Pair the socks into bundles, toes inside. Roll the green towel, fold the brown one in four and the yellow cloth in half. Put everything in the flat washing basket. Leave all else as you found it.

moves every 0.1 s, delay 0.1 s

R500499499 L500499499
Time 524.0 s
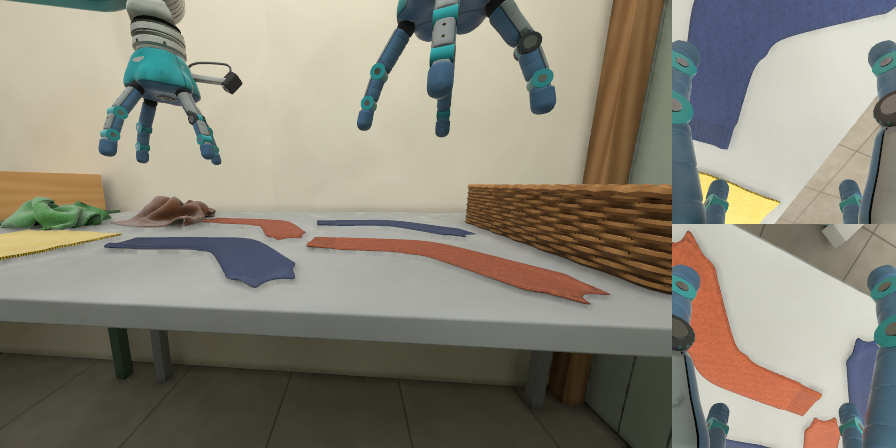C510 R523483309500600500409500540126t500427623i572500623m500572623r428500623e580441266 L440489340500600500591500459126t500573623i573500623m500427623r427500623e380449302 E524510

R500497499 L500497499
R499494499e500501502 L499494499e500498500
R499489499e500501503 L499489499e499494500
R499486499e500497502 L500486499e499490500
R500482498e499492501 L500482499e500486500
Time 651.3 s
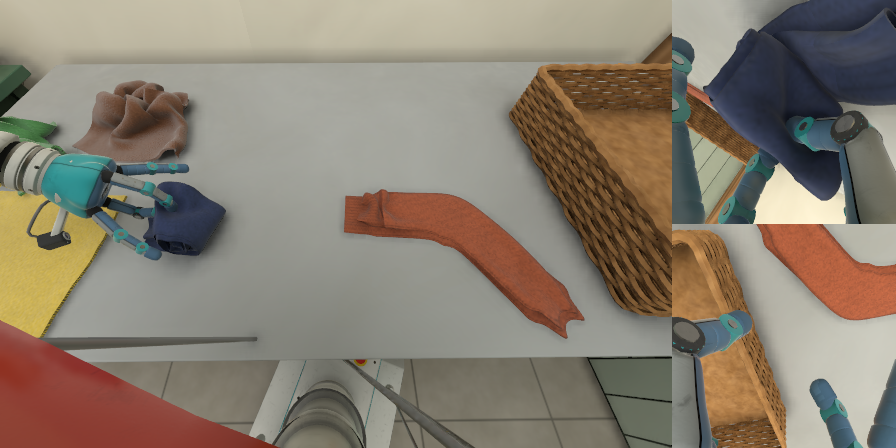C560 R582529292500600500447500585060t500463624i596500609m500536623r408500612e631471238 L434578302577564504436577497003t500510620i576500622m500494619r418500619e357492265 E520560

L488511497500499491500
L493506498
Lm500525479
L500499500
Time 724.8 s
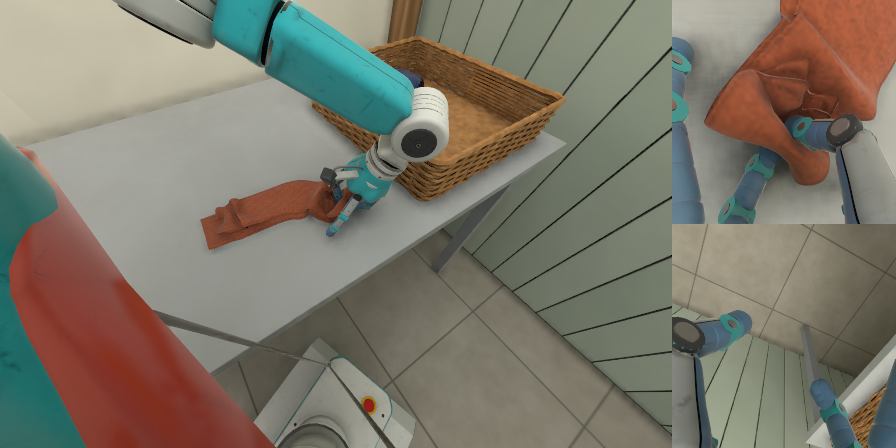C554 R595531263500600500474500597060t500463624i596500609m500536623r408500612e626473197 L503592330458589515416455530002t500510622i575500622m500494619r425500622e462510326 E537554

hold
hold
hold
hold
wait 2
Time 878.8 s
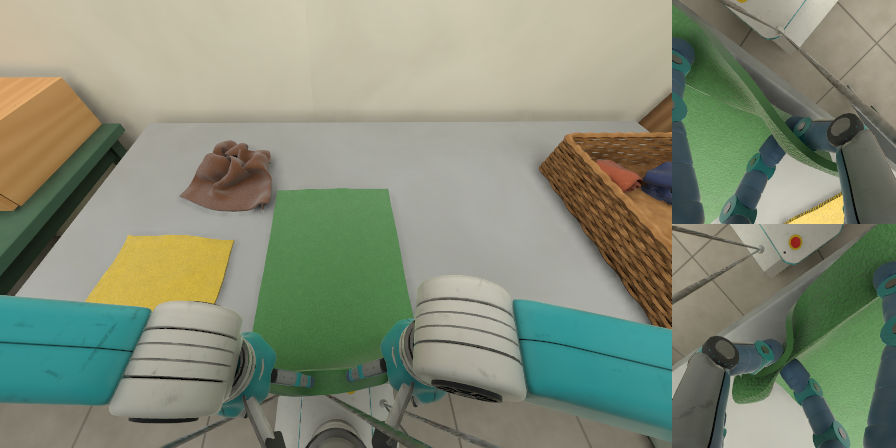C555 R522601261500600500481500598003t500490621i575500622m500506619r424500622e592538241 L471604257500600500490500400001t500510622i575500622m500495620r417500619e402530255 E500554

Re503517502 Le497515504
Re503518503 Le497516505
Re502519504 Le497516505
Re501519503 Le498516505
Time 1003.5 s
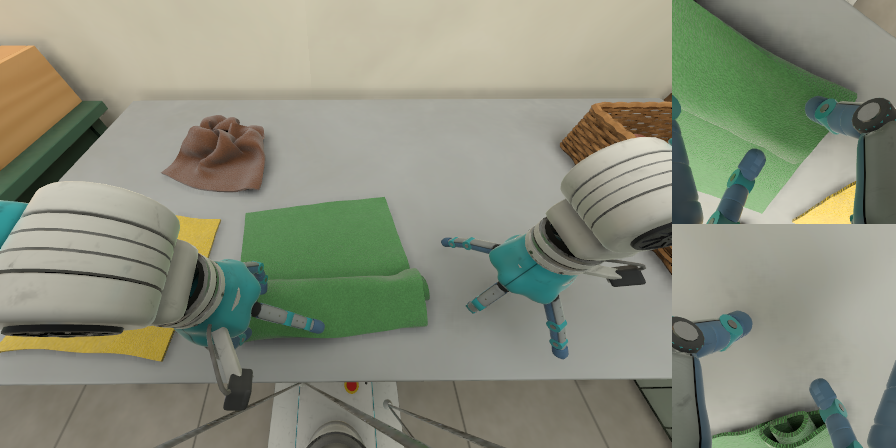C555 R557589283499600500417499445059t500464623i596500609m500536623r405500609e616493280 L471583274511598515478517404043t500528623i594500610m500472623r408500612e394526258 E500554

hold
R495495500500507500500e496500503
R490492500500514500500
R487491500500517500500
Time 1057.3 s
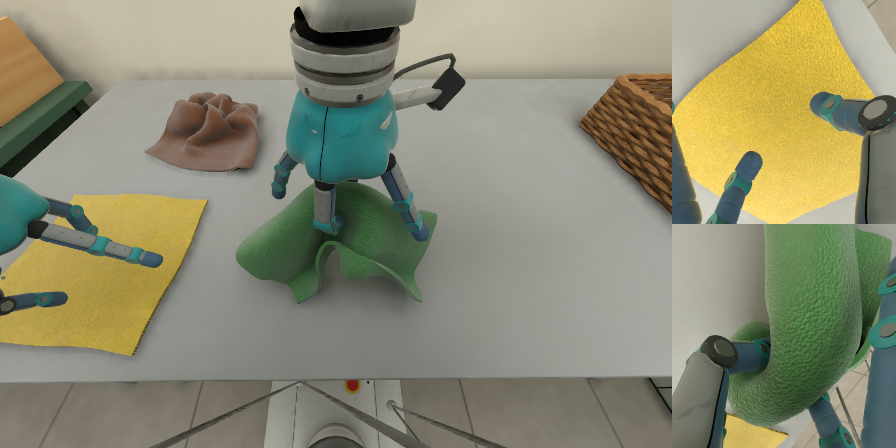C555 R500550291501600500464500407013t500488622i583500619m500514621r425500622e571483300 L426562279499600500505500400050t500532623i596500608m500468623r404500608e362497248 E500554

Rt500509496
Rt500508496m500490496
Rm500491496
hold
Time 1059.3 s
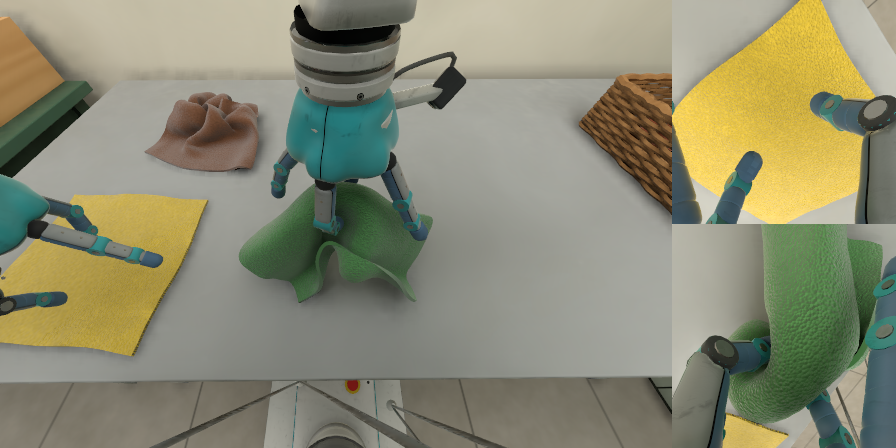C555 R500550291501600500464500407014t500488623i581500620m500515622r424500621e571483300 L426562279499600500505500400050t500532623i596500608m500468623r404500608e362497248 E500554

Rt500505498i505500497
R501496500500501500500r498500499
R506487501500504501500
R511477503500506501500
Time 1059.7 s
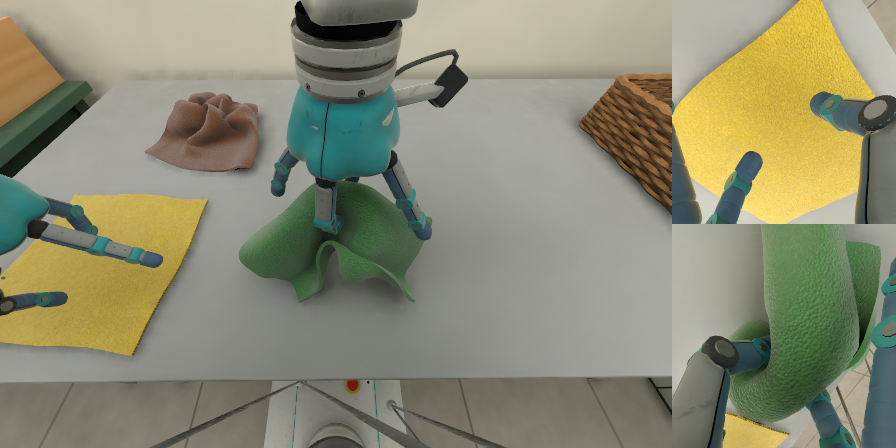C555 R501547291500600500462500408015t500488623i585500618m500516622r422500621e572482301 L426562279499600500505500400050t500532623i596500608m500468623r404500608e362497248 E500554

R515474504500507500500i502500499m500494498r499500499
R517475504500508499500r498500499
R519475504500508500500
R521477505500507500500i502500499m500494498r498500499
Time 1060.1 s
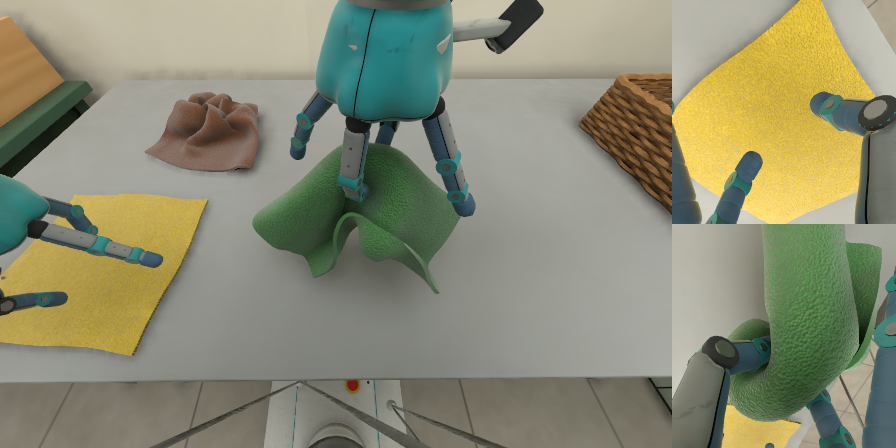C555 R508537293500600500452500412015t500488623i586500617m500516622r421500620e580476301 L426562279499600500505500400050t500532623i596500608m500468623r404500608e362497248 E500554

R523479505500507500500t500504498m500495498r498500499
R524480505500507500500i503500498r497500499
R525482505500508500500i503500498m500496498r496500498
R526484505500508500500t500503499r496500498
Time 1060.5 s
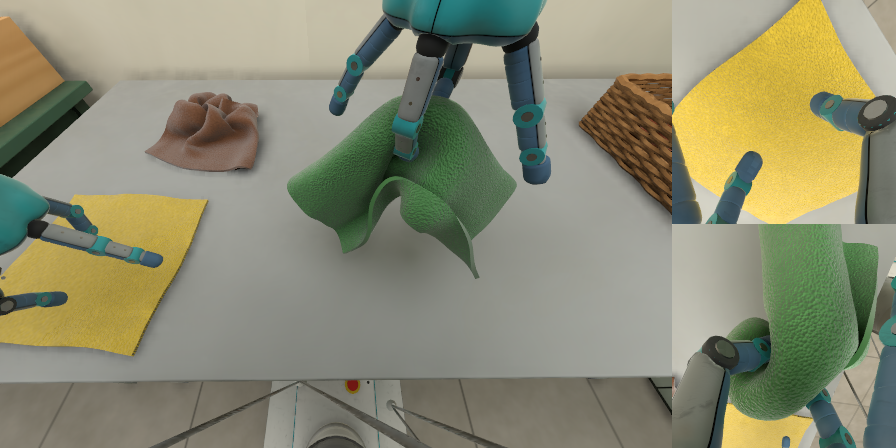C555 R519529296500600500443500418016t500487623i588500615m500516623r417500618e591471299 L426562279499600500505500400050t500532623i596500608m500468623r404500608e362497248 E500554

R529485506500510499500i502500498m500496499r497500498
R532486506500512499500r497500498
R536487507500513500500t500504498
R539487507500514500500i503500498r498500499
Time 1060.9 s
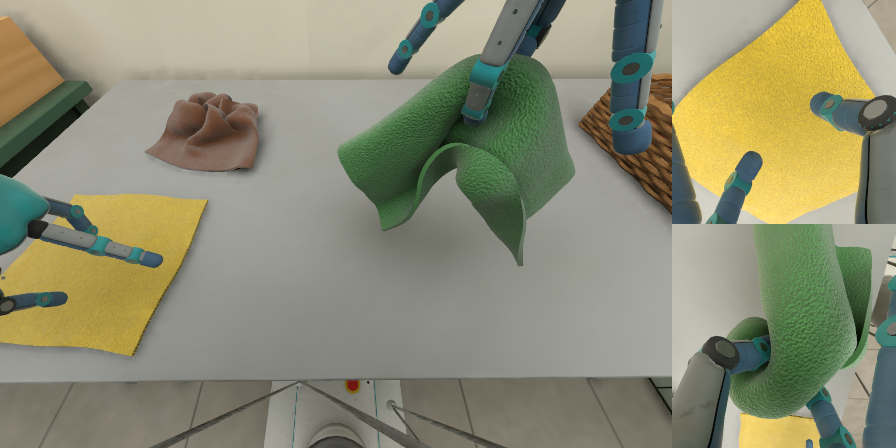C555 R533523299500600500430500429017t500487623i587500616m500517623r414500616e605466294 L426562279499600500505500400050t500532623i596500608m500468623r404500608e362497248 E500554

R542487508500513500500t500503499i505500496m500496499r498500498
R545488508500513500500m500497499r497500498
R547489508500513500500t500502499i504500496m500497499r496500497
R548489508500513499500i504500496
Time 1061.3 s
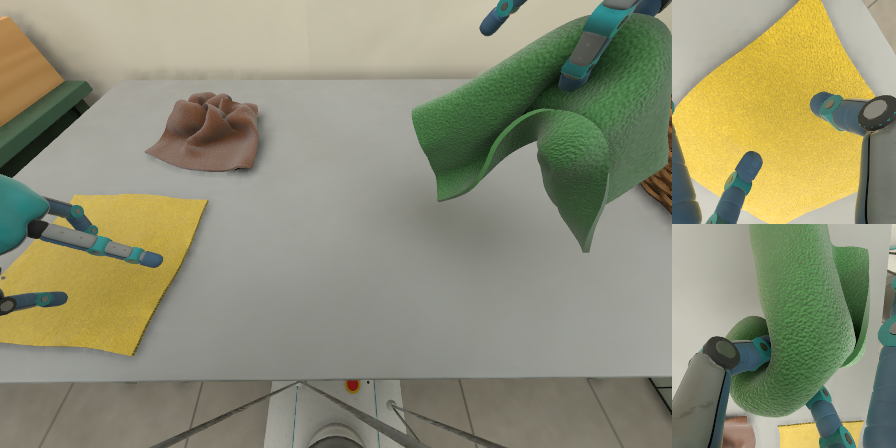C555 R552519303500600500417500444017t500487624i589500614m500518624r411500614e622462283 L426562279499600500505500400050t500532623i596500608m500468623r404500608e362497248 E500554

R549490509500513499500i505500496m500497499r497500498e530484467
R549491509500513500500r497500498
R549492508500514500500t500502499i505500496m500498499
R548494507500514499500r498500499
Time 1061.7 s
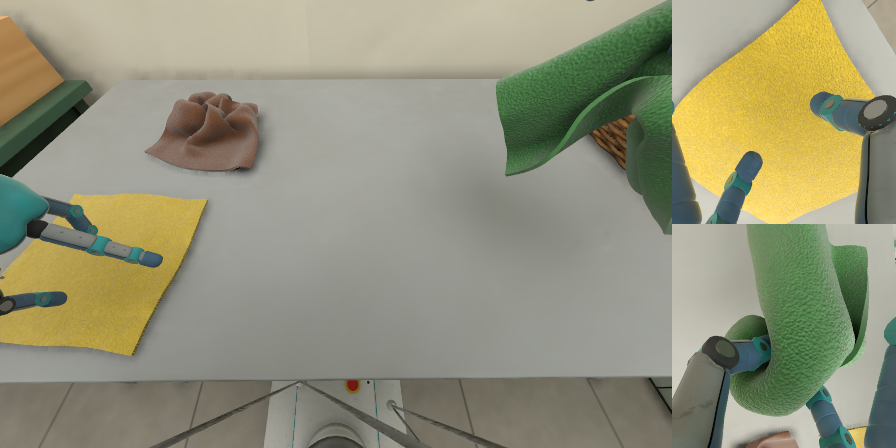C555 R573515307500600500407500462018t500487623i593500611m500518624r407500611e634455268 L426561279499600500505500400050t500532623i596500608m500468623r404500608e362496248 E500554

R546495507500513499500
R545496507500512500500i501500499r499500499
R544497507500511499500r499500499
R543498507501510498500r498500498
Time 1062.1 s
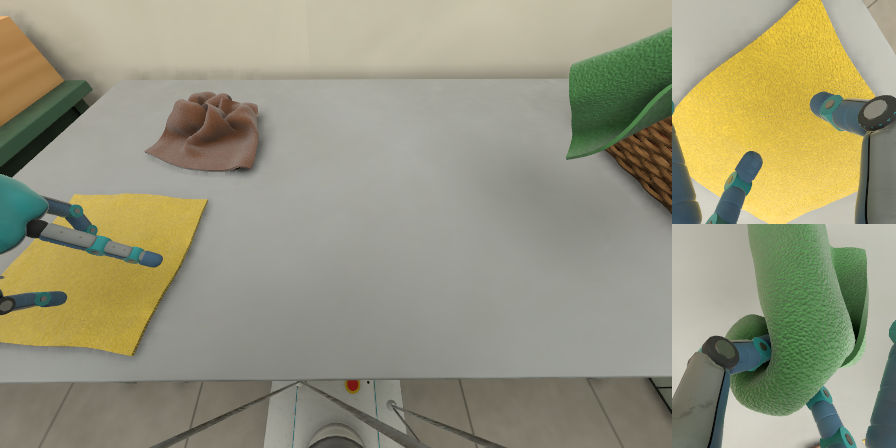C555 R590514310500600500402500478019t500487623i594500610m500519624r407500612e639453258 L426561280499600500505500400050t500532623i596500608m500468623r404500608e362496248 E500554

R543499507501510498500
R543499507501509498500
R543499507501509498500
R544499507501509498500
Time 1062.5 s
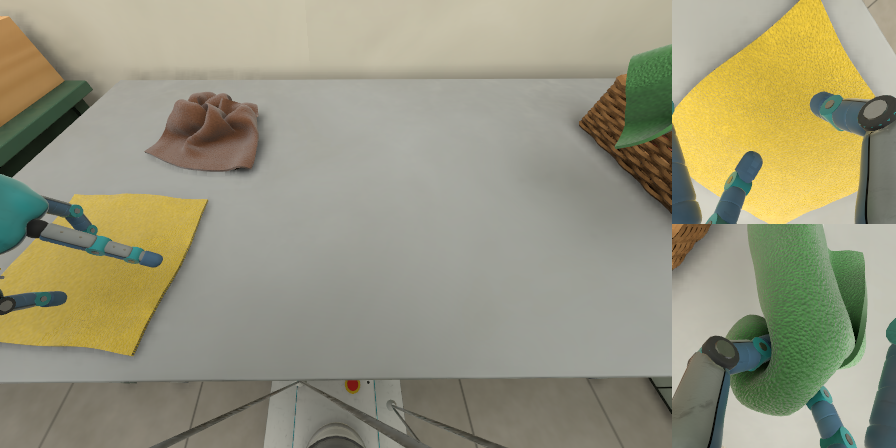C555 R611514314503600501400503494019t500487623i593500611m500519624r408500612e642451249 L426561280499600500505500400050t500532623i596500608m500468623r404500608e362496248 E500554

R544499507501509498500
R543499507500509498500
R542499507500510498500
R541499506501510498500e500498499
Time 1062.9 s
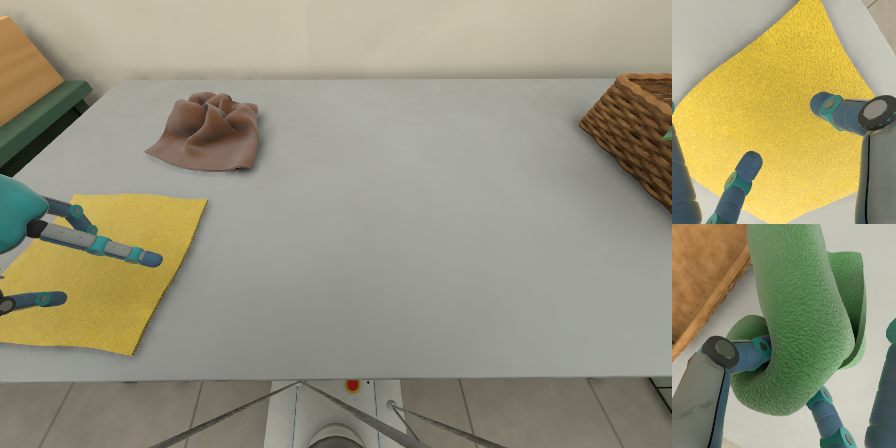C555 R630514318505600501400505508019t500487623i593500611m500519624r408500612e643451247 L426561279499600500505500400050t500532623i596500608m500468623r404500608e362496248 E500554

R540499505501509497500
R538498505501509497500
R536500504501509498500
R535500504501509498500
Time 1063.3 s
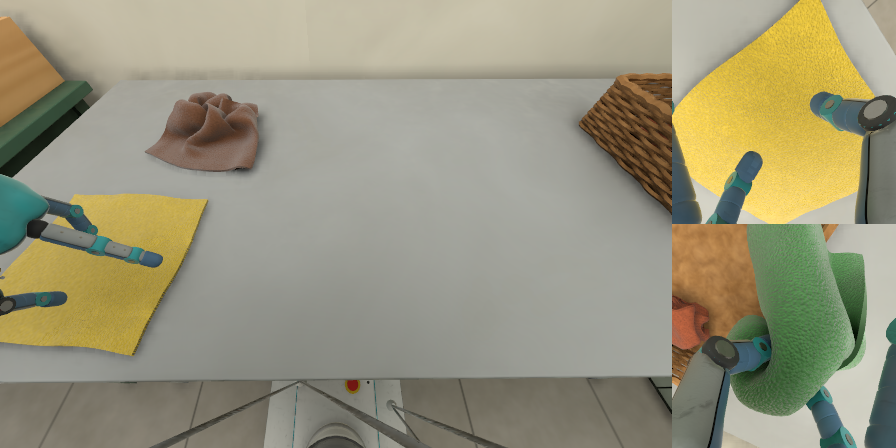C555 R647515320509600501403508522019t500487623i593500611m500519624r408500612e643451248 L426562279499600500505500400050t500532623i596500608m500468623r404500608e362496248 E500554

R533499504501509498500
R530500503501509498500
R528502501501507497500
R527504500501505496500
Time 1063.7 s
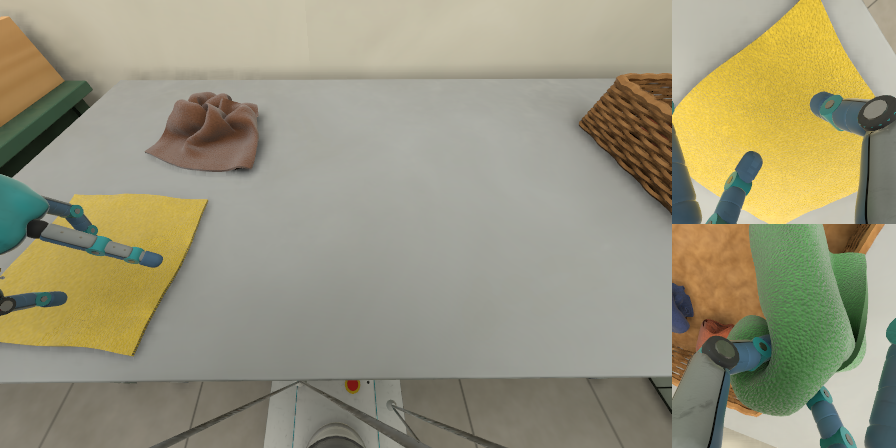C555 R659515322511599501406510533019t500487623i593500611m500519624r408500612e642453250 L426562279499600500505500400050t500532623i596500608m500468623r404500608e362496248 E500554

R526507500501503496500
R524510501501503496500
R522512501501503497500
R521514501501504497500
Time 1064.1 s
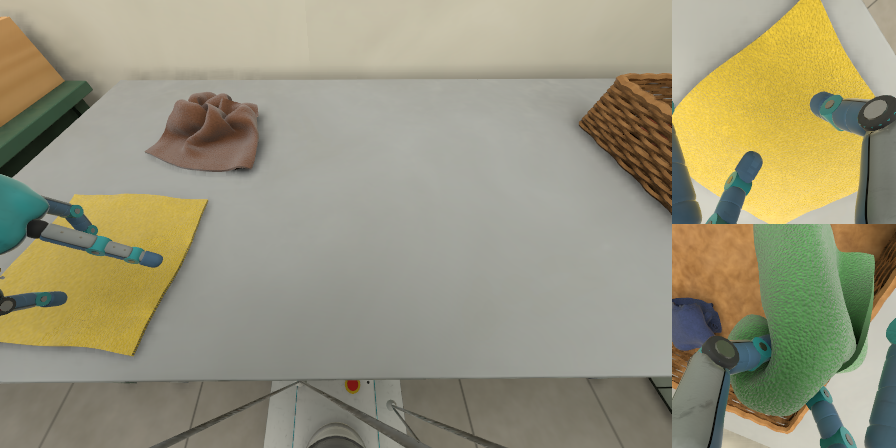C555 R670520323516599501409515538019t500487623i593500611m500519624r408500612e642456252 L426562279499600500505500400050t500532623i596500608m500468623r404500608e362496248 E500554

R520515500501504496500
R517514500501503496500
R510508499
hold
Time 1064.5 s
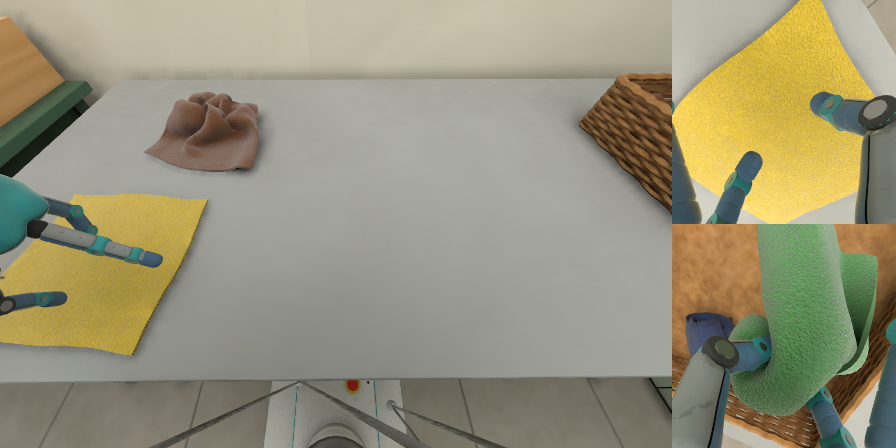C555 R678526323521598501411518542019t500487623i593500611m500519624r407500612e641460256 L426562279499600500505500400050t500532623i596500608m500468623r404500608e362496248 E500554

hold
hold
hold
R500498500
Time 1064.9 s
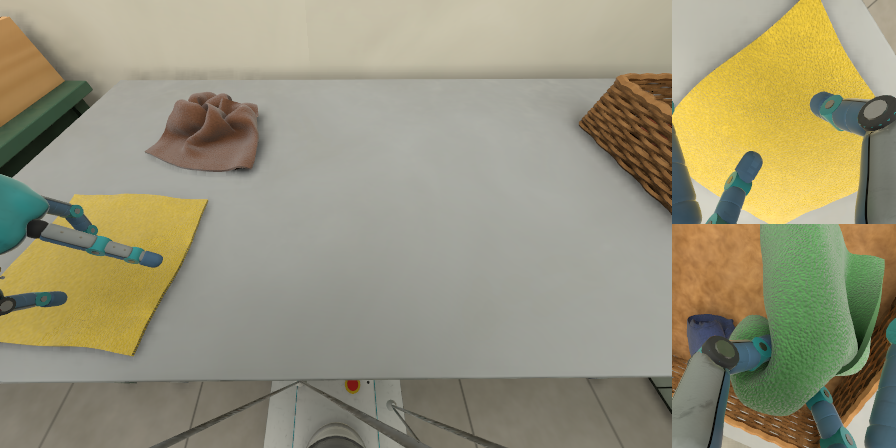C555 R679526323521598501411518542019t500487623i593500611m500519624r407500612e641461256 L426562279499600500505500400050t500532623i596500608m500468623r404500608e362496248 E500554

R500498501
hold
hold
hold
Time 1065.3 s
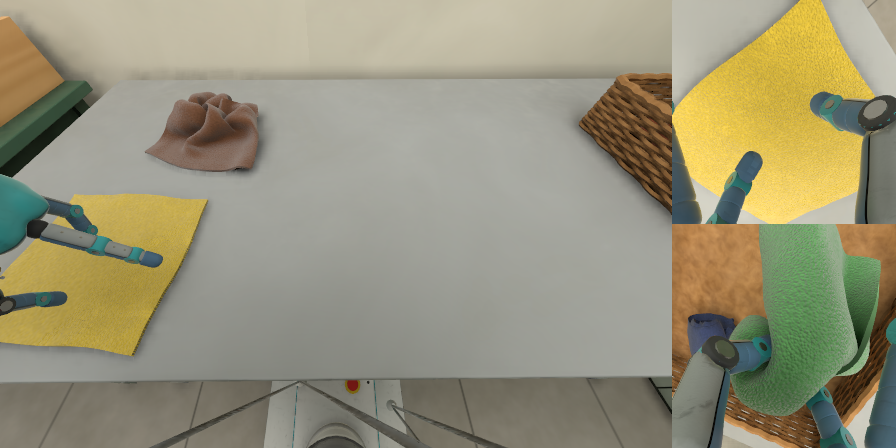C555 R679526323521598501411518542019t500487623i593500611m500519624r407500612e641461256 L426562279499600500505500400050t500532623i596500608m500468623r404500608e362496248 E500554

hold
E493498
E470493
E437485
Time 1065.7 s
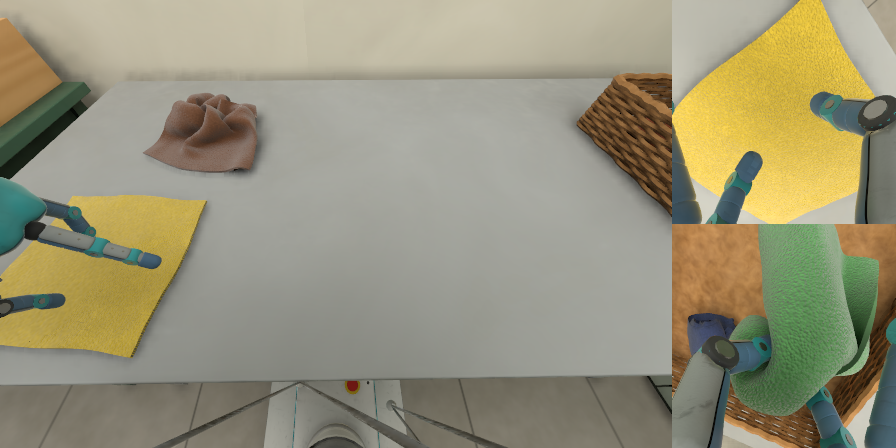C554 R677526326521598502411518541019t500487623i593500611m500519624r407500611e640461258 L425562278499600500506500400050t500532623i596500608m500468623r404500608e362497246 E499554

E404477
E381472
E372470
E379472
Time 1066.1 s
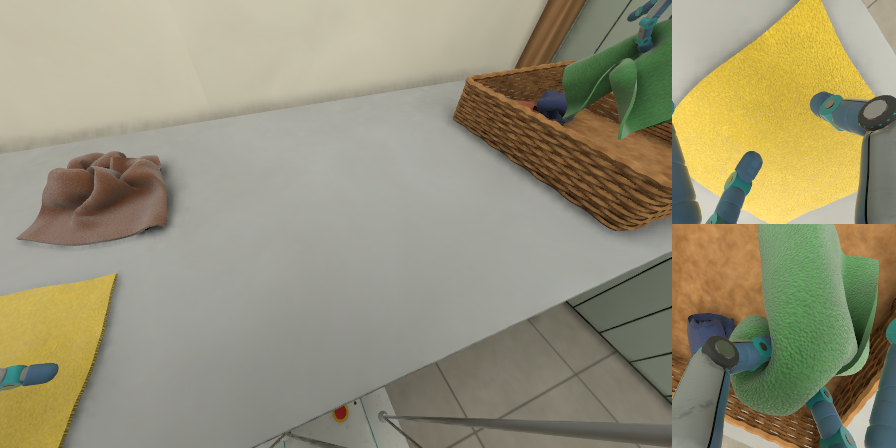C548 R615528396518598511402518495019t500487623i593500611m500519624r407500611e613463319 L413564238499600500551500414050t500532623i596500608m500468623r404500608e371499180 E472548

E402477
E436485
hold
hold
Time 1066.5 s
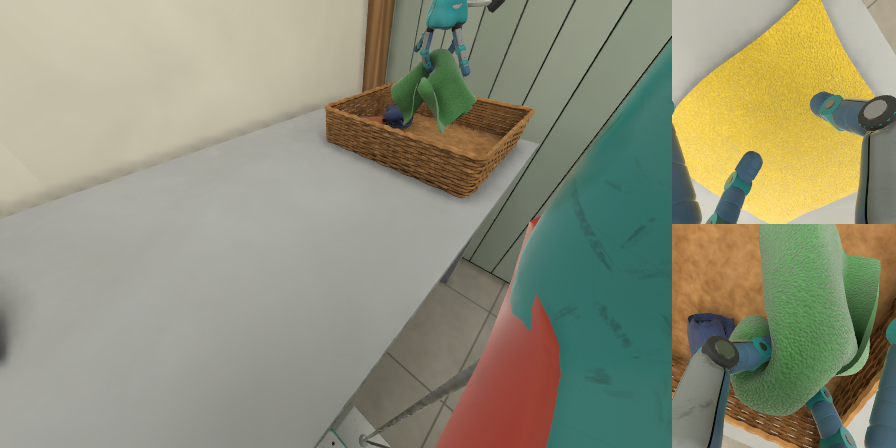C543 R553530424513598517409518463019t500487623i593500611m500519624r407500611e577464351 L415565207500600500577500437050t500532623i596500608m500468623r404500608e396500139 E452543

hold
hold
hold
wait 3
R501500500
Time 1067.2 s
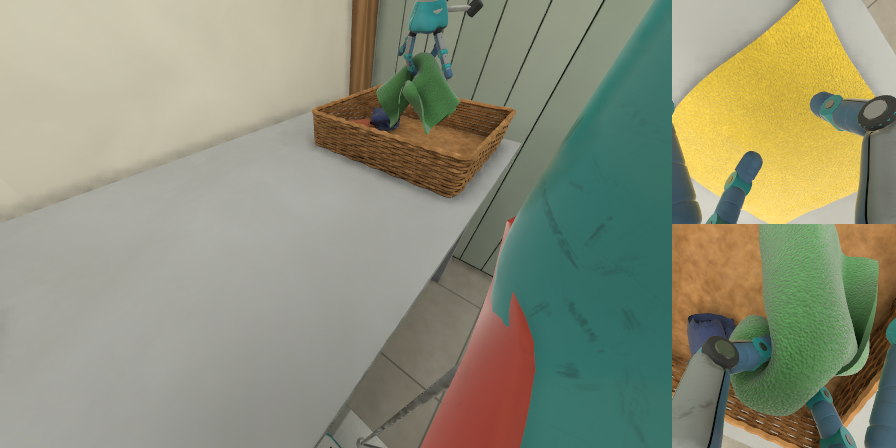C543 R550530425513598517410518461019t500487623i593500611m500519624r407500611e575464352 L416565206500600500578500438050t500532623i596500608m500468623r404500608e397500137 E451543

R506507505t500504499m500494498r499500499
R510515510501500499500t500506498i500500499m500491497r500500499
R511519511t500507497i498500502m500489496r502500502
R510519510i497500503m500490496r503500502
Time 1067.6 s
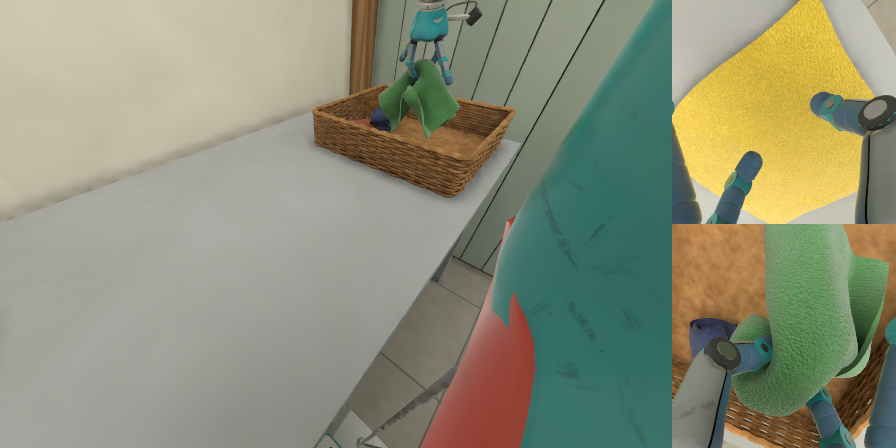C543 R553535428514598517410519461016t500488623i592500612m500518624r408500612e573467353 L416565206500600500578500438050t500532623i596500608m500468623r404500608e397500137 E451543

R509517508501500499500m500492496
R507516506i498500501r501500501
R505515505501500499500m500492496r504500503
R502515503502501499500t500506497m500490496
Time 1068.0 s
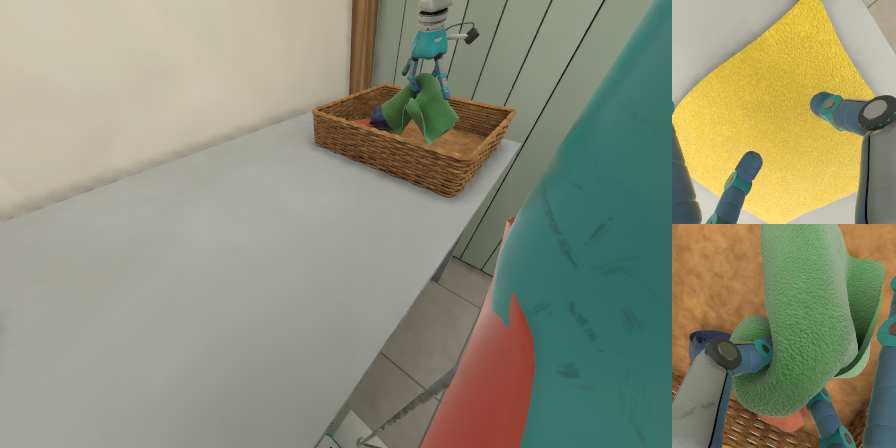C543 R556544432515597518410521461015t500489623i587500616m500517623r411500614e567475354 L416565206500600500578500438050t500532623i596500608m500468623r404500608e397500137 E451543

R501514500502501499500t500507496i501500500m500489495r503500502
R500513498502500499500i501500500m500488495r503500502e500503500
R498512496502500499500r503500502
R496511494502500499500t500507497i499500501r504500502
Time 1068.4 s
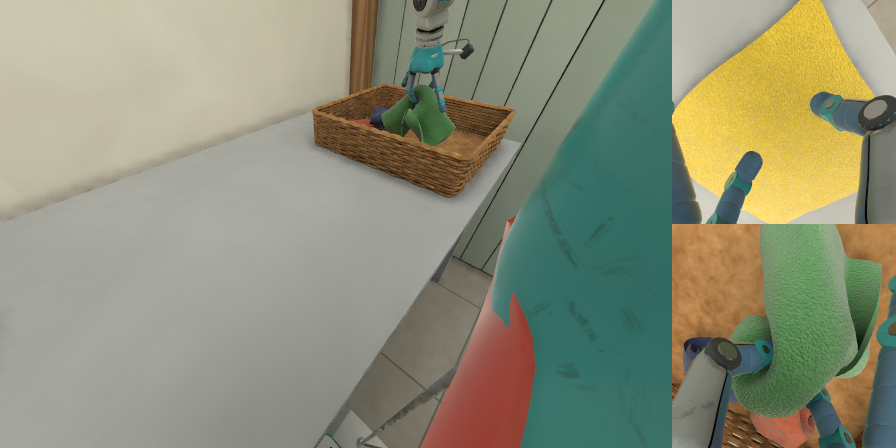C543 R556549431516597521410523462014t500489623i587500616m500516623r415500617e567477354 L416565206500600500578500438050t500532623i596500608m500468623r404500608e397500137 E451543

R496511493502500498500
R495511493502500498500r503500501
R495510493502500499500m500490495r504500502
R495510493502500499500t500506497m500490496r504500502
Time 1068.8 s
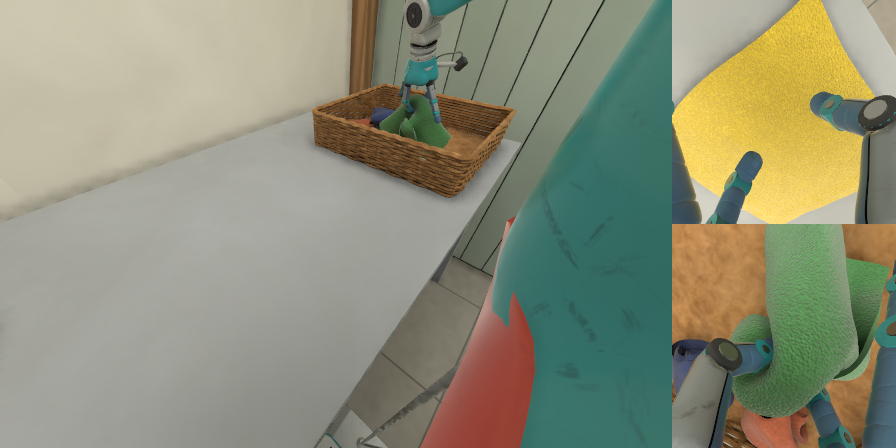C543 R553556428519595524411526463014t500489623i585500617m500516623r420500619e569478353 L416565206500600500578500438050t500532623i596500608m500468623r404500608e397500137 E451543

R496510493502500499500m500491496
R495510493502500499500i501500499m500492496r501500500
R494509493502500499500t500505497i502500499r498500499
R494509492501500498500m500492497r497500498
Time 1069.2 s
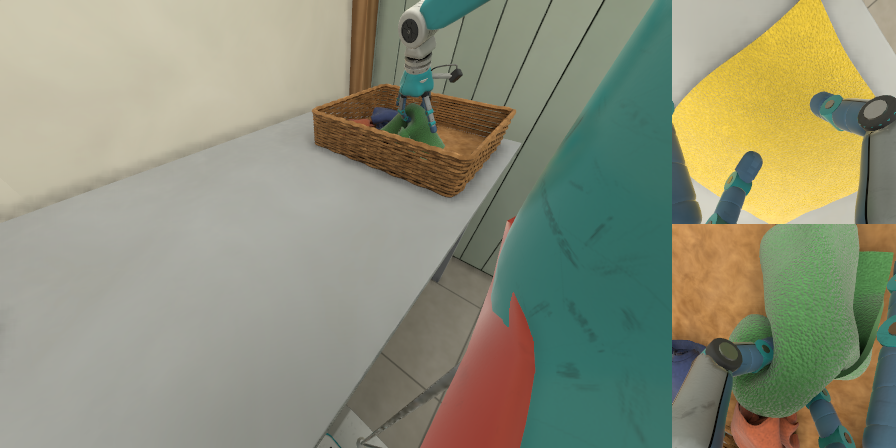C543 R552560426520594526411529464014t500489623i585500617m500517623r422500621e570478353 L416565206500600500578500438050t500532623i596500608m500468623r404500608e397500137 E451543

R494509492501500498500i500500499r497500498
R495508492502500499500t500507497m500490496r499500499
R495508493502500499500i498500501m500489495r501500501
R497508495502500499500i494500503m500490495r502500502
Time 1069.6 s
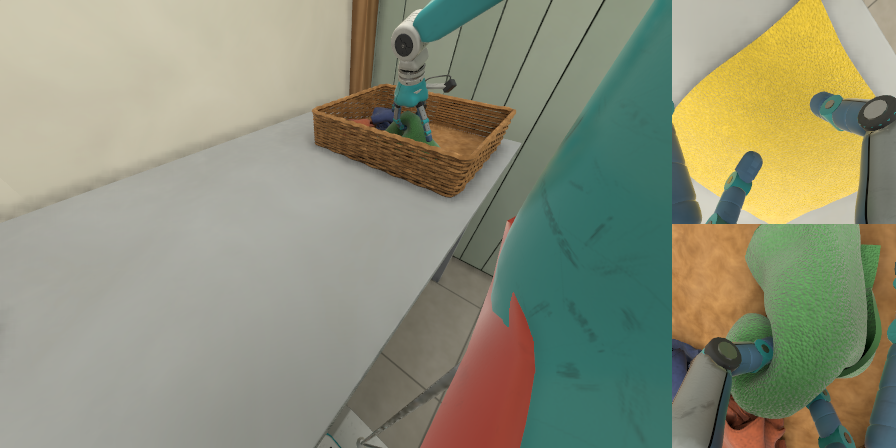C543 R549564423523593529412532465014t500489623i585500617m500516623r420500619e570480353 L416565206500600500578500438050t500532623i596500608m500468623r404500608e397500137 E451543

R497509496502500498500
R498509496502500498500t500506497i495500503m500492496r501500501
R497509496502500499500i499500501r500500499
R498509497502500499500m500492497r498500499
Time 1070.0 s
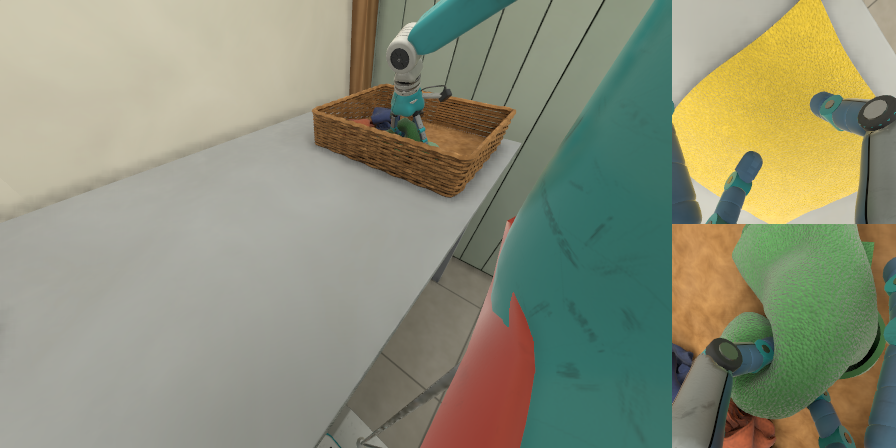C543 R548569421525592531413535466014t500489623i580500620m500516623r421500621e569482353 L416565206500600500578500438050t500532623i596500608m500468623r404500608e397500137 E451543

R498509497502500499500i501500499
R499509498502500498500m500491496
R499509498
R500509498502500499500r500500499
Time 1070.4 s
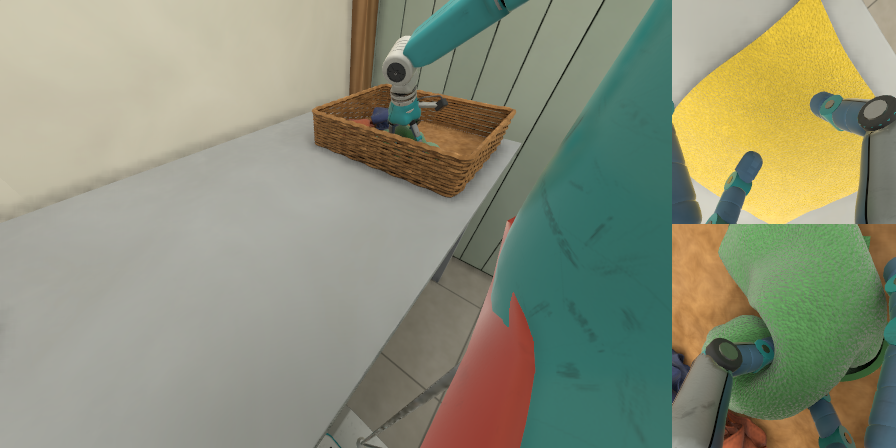C543 R547573420527590533414538466014t500489623i580500619m500516623r419500620e568484352 L416565206500600500578500438050t500532623i596500608m500468623r404500608e397500137 E451543

R500508498502500499500r499500499
R500508499501500499500r500500499
R500508500501500499500
R500509499501500499500i500500501r501500501
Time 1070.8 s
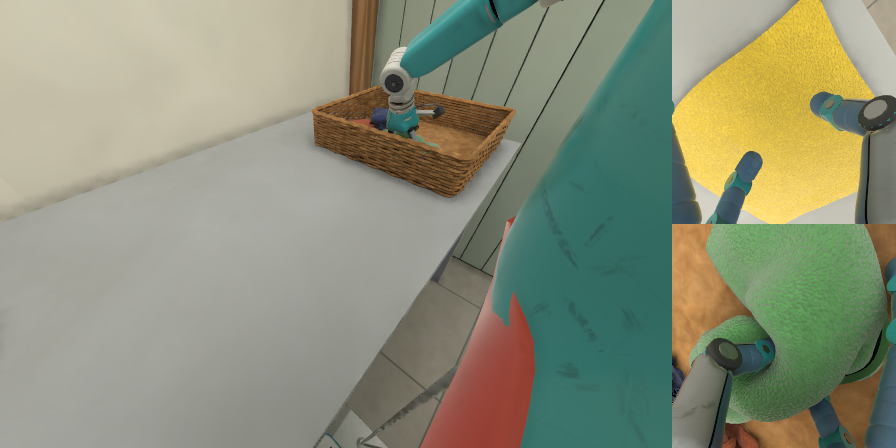C543 R547576420528589535414540467014t500489623i581500619m500516623r419500619e566487352 L416565206500600500578500438050t500532623i596500608m500468623r404500608e397500138 E451543

R500509499501500499500i499500501
R500509499501500499500i498500501m500491496r502500501
Rt500507497
Ri498500501m500490496r503500501
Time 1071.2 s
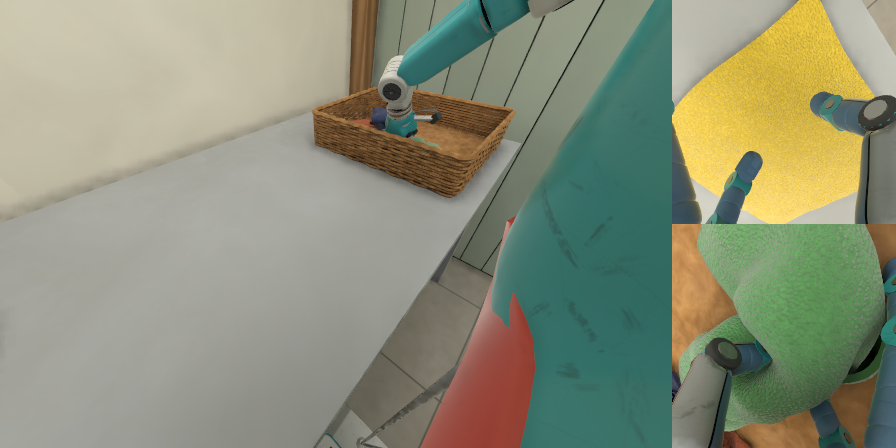C543 R547579420529588537415542468013t500489623i579500620m500515622r421500620e564489352 L416565206500600500578500438050t500532623i596500608m500468623r404500608e397500138 E451543

R501504499t500508496i497500501m500489495r502500501
Rr502500501
Rm500490496r502500501
Ri499500501
Rm500489495
R503503501499500501500r501500501
R505502504
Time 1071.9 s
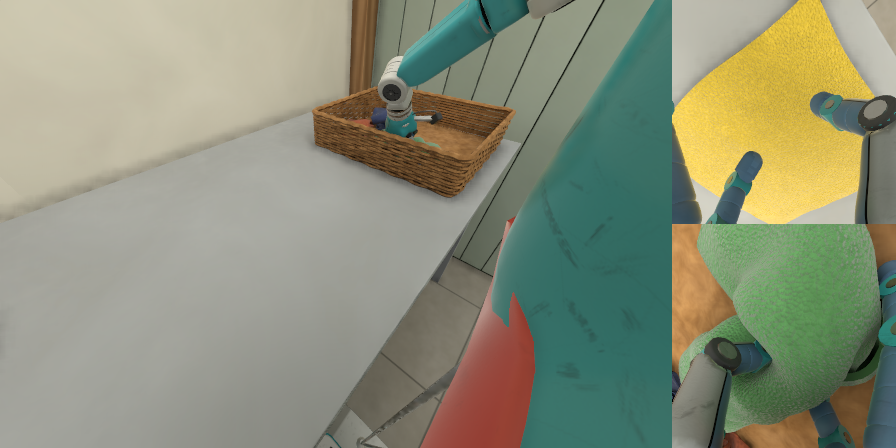C543 R547579420529588537415542468013t500489623i576500622m500515622r424500621e564489352 L416565206500600500578500438050t500532623i596500608m500468623r404500608e397500138 E451543

R507502506498500501500i499500500
R507501507498500501500
R507501507498500501500
R507501507498500502500
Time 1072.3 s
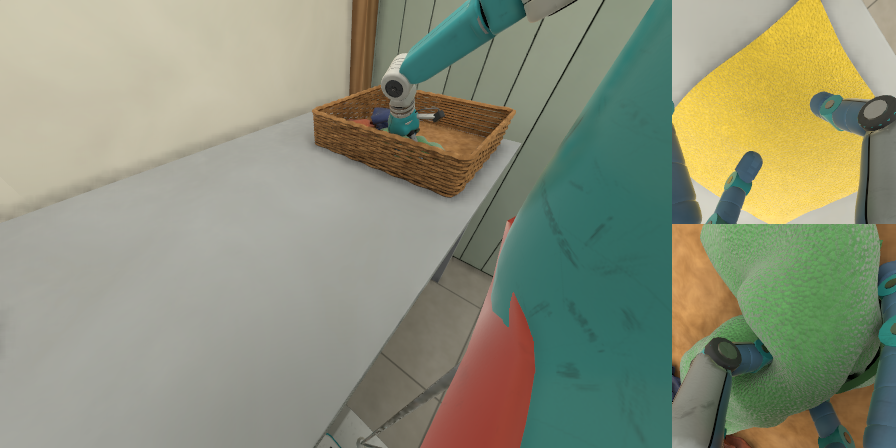C543 R549579423528589535414540467013t500489623i575500622m500515622r424500622e563491352 L416565206500600500578500438050t500532623i596500608m500468623r404500608e397500138 E451543

R508500507
R508500507498500501500
R507500507498500501500
R506499506
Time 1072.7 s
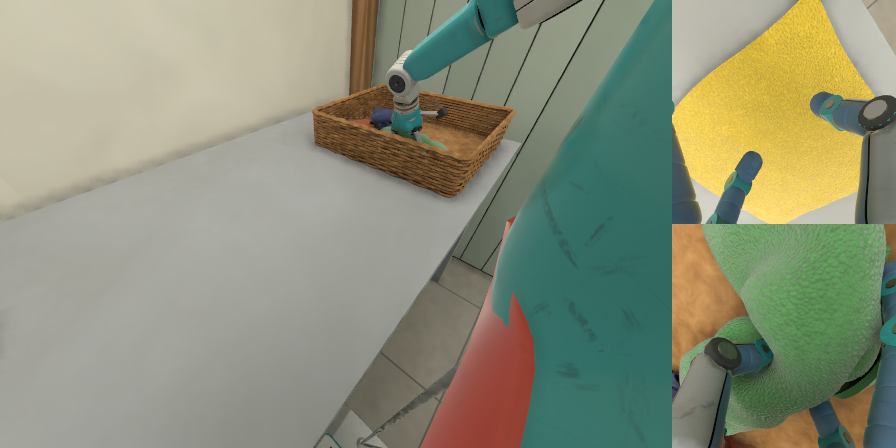C543 R551579426526591533413537466013t500489623i575500622m500515622r424500622e562492351 L416565206500600500578500438050t500532623i596500608m500468623r404500608e397500138 E451543

R504499504499500501500
hold
Rm500490495
hold
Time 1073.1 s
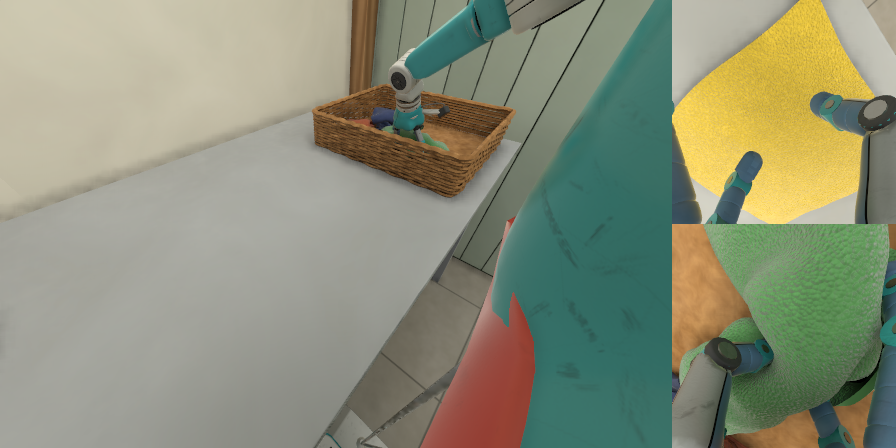C543 R552578427525591532413536466013t500489623i575500622m500515622r424500622e561493351 L416565206500600500578500438050t500532623i596500608m500468623r404500608e397500137 E451543

hold
R501500500499500501500t500505497i505500498m500492497r495500497
R501500499498500501500t500498499i514500492m500499499r488500493
R501500499498500502500t500493500i516500490m500503500r481500488
R500499499498500502500t500493500i514500491m500503500
R500499499498500502500t500490500i510500492m500507501r491500492
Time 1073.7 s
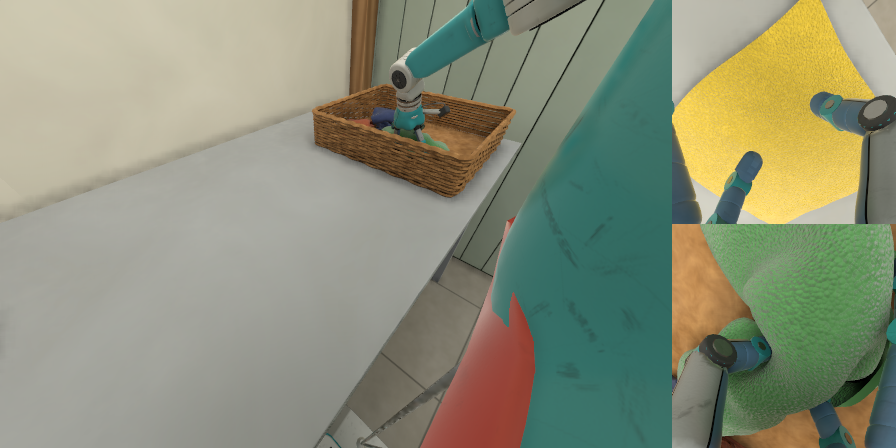C543 R552579427524592530413534466018t500485623i586500616m500516622r413500616e561494351 L416565206500600500578500438050t500532623i596500608m500468623r404500608e397500137 E451543

R500499500497500502500m500507501
R501498500t500490500i502500498m500511501r497500497
R500498500498500502500t500492500m500509500
R500498499498500502500t500492500i502500498m500507500r497500497
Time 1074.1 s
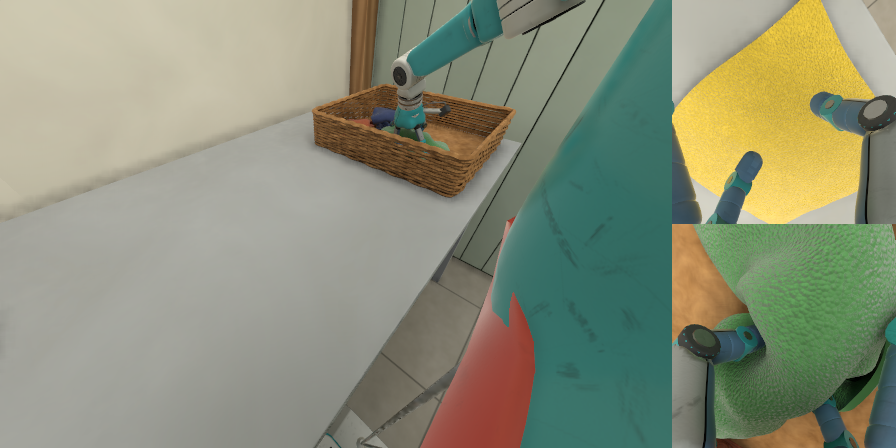C543 R552579427521594527412530464039t500473623i594500611m500525623r407500611e559495351 L416565206500600500578500438050t500532623i596500608m500468623r404500608e397500137 E451543

R500498499498500502500t500496500m500505500r497500497
R500497499i503500497
R500497499499500501500t500497501i502500498m500505500
R501497500
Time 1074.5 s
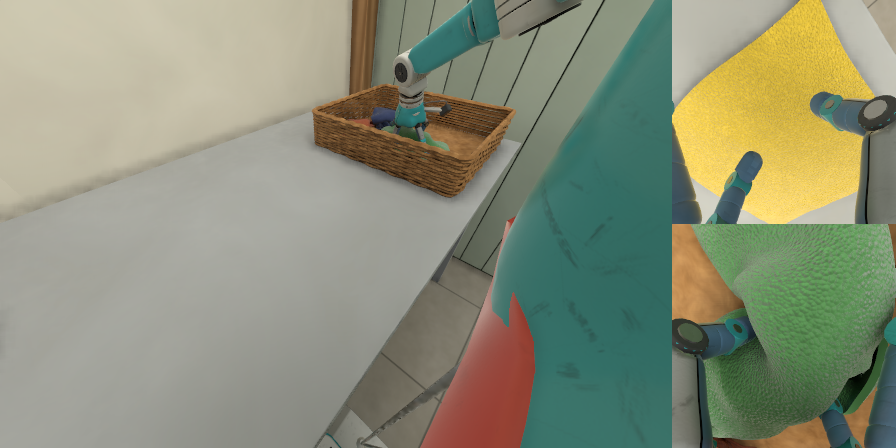C543 R552578426519595525411527464049t500468623i593500611m500531623r407500611e559495351 L416565206500600500578500438050t500532623i596500608m500468623r404500608e397500137 E451543

R501496500499500500500t500496500m500504500
R500495500t500496500i502500498m500504500
R500495499499500501500
R500495499t500496500i504500496m500505500
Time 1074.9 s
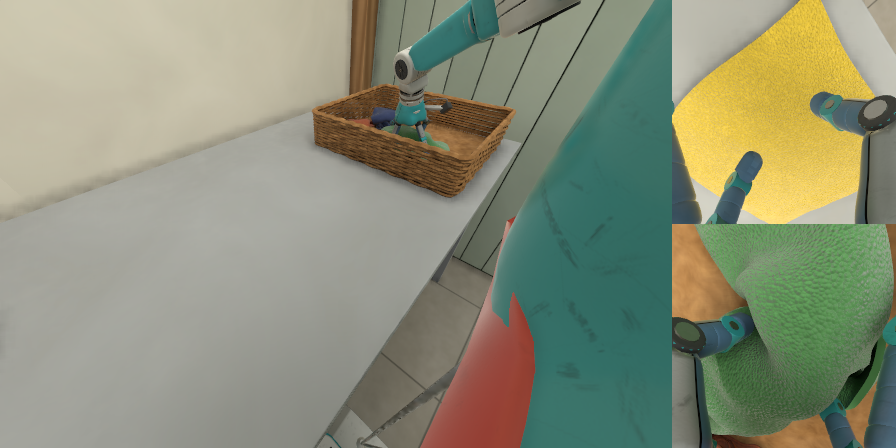C543 R552577427519595523411527463057t500464623i592500612m500535623r407500611e558494351 L416565206500600500578500438050t500532623i596500608m500468623r404500608e397500137 E451543

R501494499t500496500
R500493499499500501500t500495500m500506500
R500492499t500496500m500504500
R500488499499499501500
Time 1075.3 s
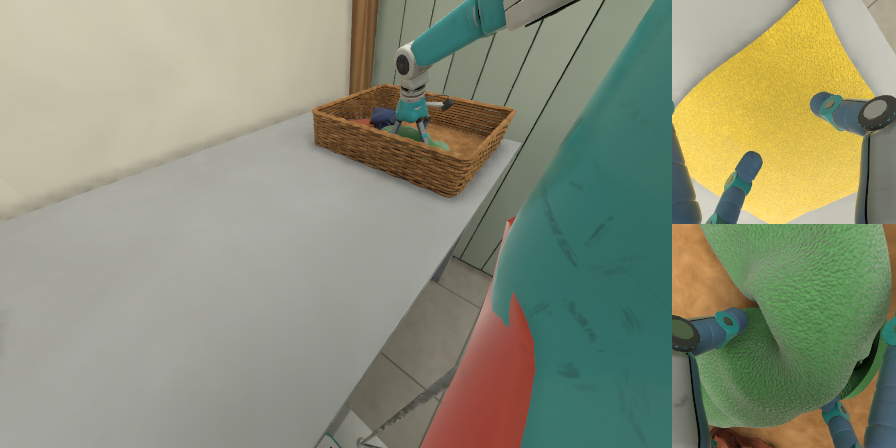C543 R552575426518596522411525463067t500460623i592500612m500540623r407500611e560493351 L416565206500600500578500438050t500532623i596500608m500468623r404500608e397500137 E451543

R500483498499498500500e511483503
R500477497499498500500
R499471496499498500500
R499467495499498501500
